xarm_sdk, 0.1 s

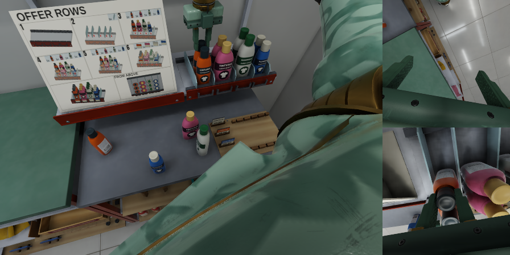R 492 -444 1119, 0 0 -100, -40 -91 0, 29. L 325 379 1350, 1 1 -100, -43 90 0, 110. Base. Head -41 56. Camera 91 -46 1455, 42 -36 -83, -66 -75 0
right.set_servo_cartesian([492.4, -443.9, 1118.7, 179.9, 0.0, -23.9])
right.set_gripper_position(226)
left.set_servo_cartesian([324.5, 379.2, 1349.8, 179.9, 0.5, -154.5])
left.set_gripper_position(850)
base.move(0.0, 0.0, 0.0)
head.move(-41.1, 56.5)

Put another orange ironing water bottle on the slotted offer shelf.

right.set_servo_cartesian([492.9, -444.0, 1118.3, 180.0, 0.5, -23.9])
right.set_gripper_position(326)
left.set_servo_cartesian([324.7, 379.1, 1349.8, 179.9, 0.5, -154.5])
